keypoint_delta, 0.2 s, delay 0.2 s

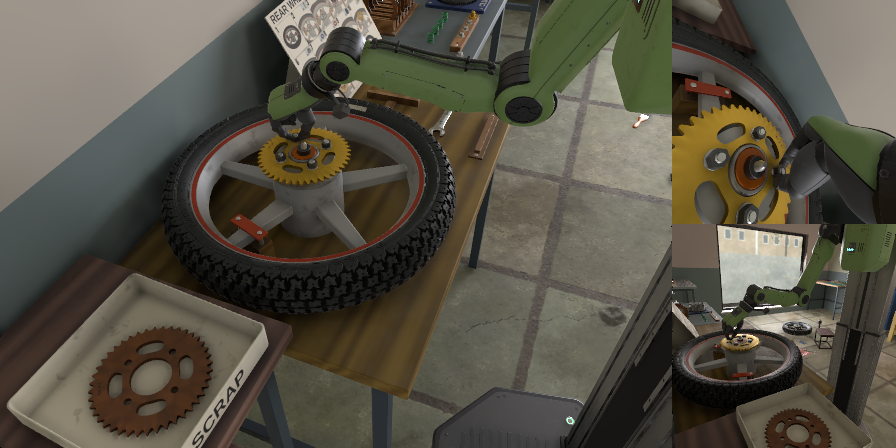R -112 604 867, 3 94 35, -100 0 7, 2, tips 15 35 124, 16 60 125, 7 44 70, -10 40 61. Base. Camera 777, -4 70 71, 100 6 0

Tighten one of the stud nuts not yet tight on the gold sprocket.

R497496510501507478511507482t503525489i505474489m500500496r500500497 B500500500
